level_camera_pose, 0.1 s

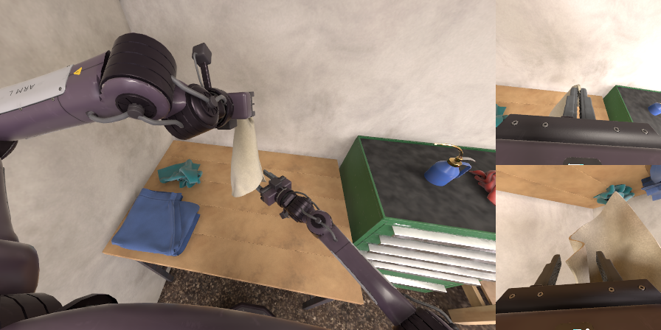R 44 592 453, -59 22 78, -80 0 -60, 60. L -12 250 422, 35 41 84, 93 -22 -29, 4. Base. Head 9 49. Camera 1605, 0 75 66, 100 0 0
R511648363441522578420500440060 L497563355535541584593478471004 B500500500 E500500

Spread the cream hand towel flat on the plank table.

R511648363441522578420500440020 L497563355535541584593478471000
